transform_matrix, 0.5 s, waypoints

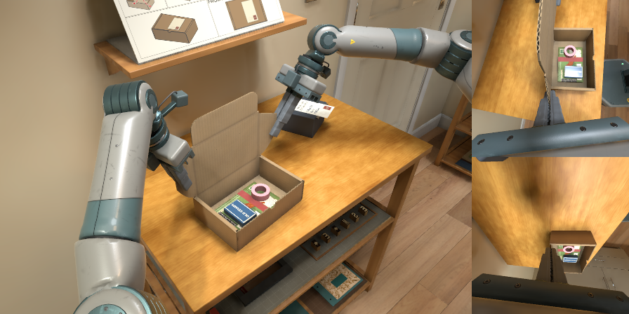R 686 -181 135, 15 54 -83, -96 27 0, 2. L 711 113 139, 5 -34 -94, -99 -12 -1, 2. Base. Camera 224 455 668, 54 -57 -62, -74 -67 -3
right matrix: -0.218 -0.964 0.153 0.686 -0.798 0.266 0.541 -0.181 -0.562 -0.004 -0.827 0.135; gripper: 0.002
left matrix: 0.107 -0.993 0.047 0.711 -0.934 -0.117 -0.338 0.113 0.341 -0.008 -0.940 0.139; gripper: 0.002
base: 0.000 0.000 0.000

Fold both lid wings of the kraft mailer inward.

right matrix: -0.588 -0.704 0.398 0.665 -0.585 0.710 0.392 -0.168 -0.559 -0.002 -0.829 0.135; gripper: 0.000
left matrix: 0.565 -0.799 0.206 0.692 -0.749 -0.602 -0.277 0.105 0.345 0.002 -0.938 0.139; gripper: 0.000
